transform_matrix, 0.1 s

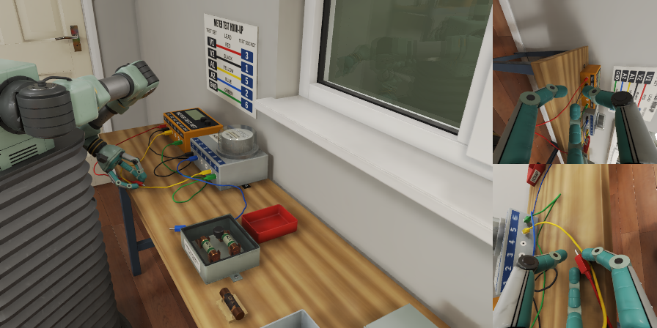R 365 -141 779, 15 -79 -59, -11 58 -81, 28, tips 0 -22 147, 20 9 146, -18 10 146. L 566 303 880, 71 -56 -42, 57 11 82, 28, tips 0 22 146, 19 -11 146, -19 -11 147. Base. Camera -488 -932 1397, 81 39 -45, 43 -90 0
right matrix: -0.982 -0.111 0.151 0.365 -0.188 0.578 -0.794 -0.141 0.001 -0.809 -0.588 0.779; gripper: 0.028; thumb: 0.000 -0.022 0.147; index: 0.020 0.009 0.146; middle: -0.018 0.010 0.146
left matrix: 0.413 0.567 0.712 0.566 0.818 0.113 -0.564 0.303 -0.400 0.816 -0.417 0.880; gripper: 0.028; thumb: 0.000 0.022 0.146; index: 0.019 -0.011 0.146; middle: -0.019 -0.011 0.147
base: 0.000 0.000 0.000

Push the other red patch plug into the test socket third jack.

right matrix: -0.982 -0.110 0.152 0.365 -0.188 0.577 -0.795 -0.141 0.000 -0.809 -0.588 0.783; gripper: 0.030; index: 0.019 0.013 0.146; middle: -0.021 0.013 0.148
left matrix: 0.413 0.568 0.712 0.566 0.818 0.112 -0.564 0.302 -0.400 0.816 -0.418 0.880; thumb: 0.000 0.022 0.147; middle: -0.019 -0.010 0.147
